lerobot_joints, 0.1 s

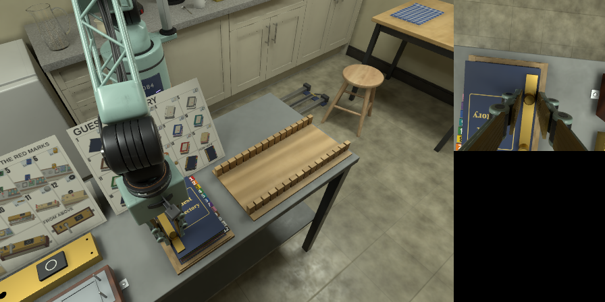R joints 16 54 71 0 54 -15, 953 -273 948, 0 0 -100, -3 -100 0, 29. Torso joints 155. Base. Camera 1310 -313 1618, -56 36 -74, 57 82 -4
{"j1.pos": 16.5, "j2.pos": 54.4, "j3.pos": 71.4, "j4.pos": 0.0, "j5.pos": 54.1, "j6.pos": -14.8, "grip.pos": 16, "t1.pos": 155.0, "forward.pos": 0.0, "left.pos": 0.0, "turn_left.pos": 0.0}

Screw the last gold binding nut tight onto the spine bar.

{"j1.pos": 16.5, "j2.pos": 54.4, "j3.pos": 71.4, "j4.pos": 0.1, "j5.pos": 54.2, "j6.pos": -34.4, "grip.pos": 16, "t1.pos": 155.0, "forward.pos": 0.0, "left.pos": 0.2, "turn_left.pos": 0.0}
